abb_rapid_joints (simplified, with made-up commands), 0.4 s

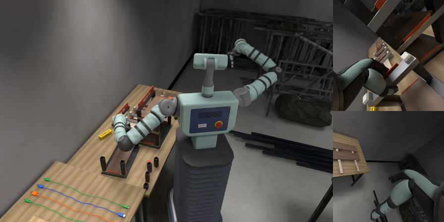R joints 85 88 -47 109 120 -103 76, 467 -308 549, 0 0 -100, 100 0 0, 81, tips 13 -10 103, 18 89 104, 3 90 105. L joints -37 54 23 113 93 -58 -17, 257 484 156, 0 3 -100, -93 36 1, 27, tips 12 -20 104, 17 -59 105, 3 -60 105. Torso joints 312. Base. Camera -1137 413 1336, 80 -12 -59, -15 -99 1
T_ROB_R: MoveAbsJ [85.0,87.9,-47.1,108.9,119.7,-103.3,75.8], v10, fine, tool0;
T_ROB_R: g_MoveTo 80.6;
T_ROB_R: Set_thumb [12.6,-10.3,103.3];
T_ROB_R: Set_index [17.8,89.0,104.3];
T_ROB_R: Set_middle [3.4,89.6,105.3];
T_ROB_L: MoveAbsJ [-36.6,53.8,22.9,113.3,93.4,-58.5,-17.4], v10, fine, tool0;
T_ROB_L: g_MoveTo 27.3;
T_ROB_L: Set_thumb [12.3,-19.8,104.2];
T_ROB_L: Set_index [17.4,-59.4,105.0];
T_ROB_L: Set_middle [3.4,-60.1,104.8];
Set_torso [311.6];
Set_base [0.0,0.0,0.0];

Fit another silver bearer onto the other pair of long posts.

T_ROB_L: MoveAbsJ [-40.9,58.4,29.3,117.9,97.8,-60.3,-12.5], v150, fine, tool0;
T_ROB_L: g_MoveTo 42.6;
T_ROB_L: Set_thumb [12.3,-11.6,104.2];
T_ROB_L: Set_index [17.4,-67.5,105.0];
T_ROB_L: Set_middle [3.4,-67.1,104.8];
